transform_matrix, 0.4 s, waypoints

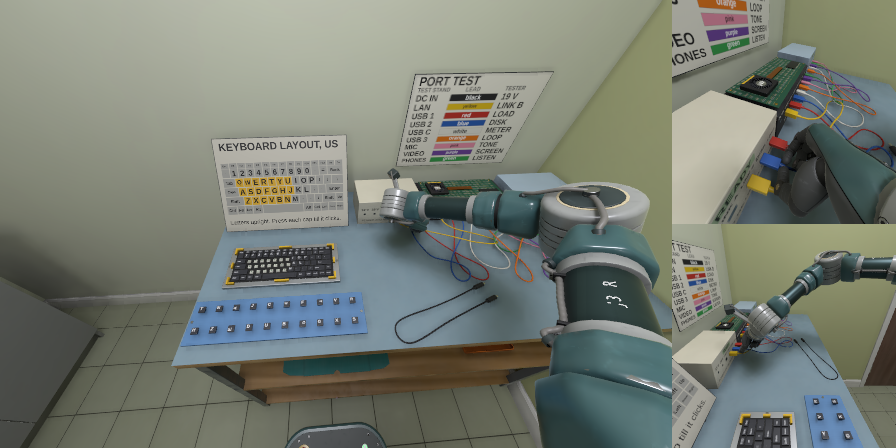R 659 -283 41, 48 4 -88, 2 -100 -3, 0, tips 17 38 106, 19 57 108, 6 43 74, -10 40 66, -22 39 59. Base. Head -4 45. Camera 135 -10 573, 70 -5 -71, -7 -100 0
matrix: 0.879 0.024 0.476 0.659 0.006 -0.999 0.041 -0.283 0.477 -0.033 -0.879 0.041; gripper: 0.000; thumb: 0.017 0.038 0.106; index: 0.019 0.057 0.108; middle: 0.006 0.043 0.074; ring: -0.010 0.040 0.066; little: -0.022 0.039 0.059
base: 0.000 0.000 0.000
head: -0.070 0.786

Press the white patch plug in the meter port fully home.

matrix: 0.880 0.024 0.474 0.664 0.005 -0.999 0.042 -0.282 0.474 -0.034 -0.880 0.041; thumb: 0.018 0.038 0.107; middle: 0.006 0.043 0.075; little: -0.021 0.040 0.060
base: 0.000 0.000 -0.001
